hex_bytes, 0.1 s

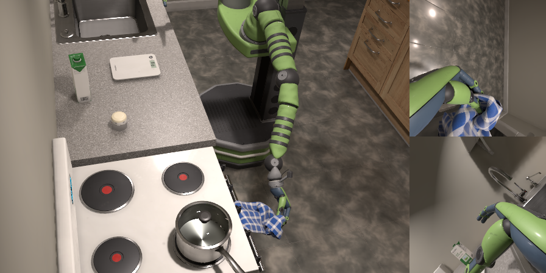R -185 1110 2013, -23 -2 -97, -95 -22 23, 118, tips 15 -28 141, 23 110 144, 6 110 144. L 390 1504 1006, -32 18 -93, -67 -74 9, 2, tips 8 -31 146, 24 -43 145, 6 -53 146. Camera 2214, 5 71 70, 100 -7 0

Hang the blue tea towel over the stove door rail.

8008008008008008000008008008008008008008008008007F18067FC8027C6855FFF7F497382D83A6AD85A8066EC833
